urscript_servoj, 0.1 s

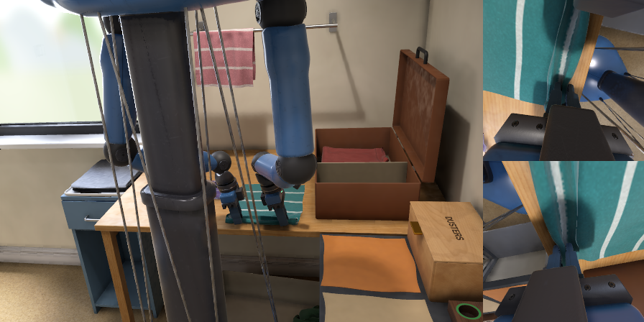R joints -36 -17 94 -15 -81 -63, 283 -138 778, 9 -24 -97, 98 20 4, 13. L joints -45 -18 95 4 -66 -34, 254 19 777, 8 -17 -98, -98 -21 -4, 12. Torso joints 798. Base. Camera -895 -507 1516, 85 37 -38, 37 -93 -8
servoj([-0.6218, -0.3030, 1.6340, -0.2538, -1.4115, -1.0988]) # right
rq_move(221) # right
servoj([-0.7915, -0.3168, 1.6535, 0.0719, -1.1573, -0.5931]) # left
rq_move(221) # left
set_torso([0.798])
set_base([0.000, 0.000, 0.0000])

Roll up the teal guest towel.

servoj([-0.6176, -0.3005, 1.6314, -0.2539, -1.4109, -1.1033]) # right
rq_move(229) # right
servoj([-0.7880, -0.3136, 1.6504, 0.0737, -1.1579, -0.5968]) # left
rq_move(230) # left
set_base([0.000, 0.000, -0.0001])
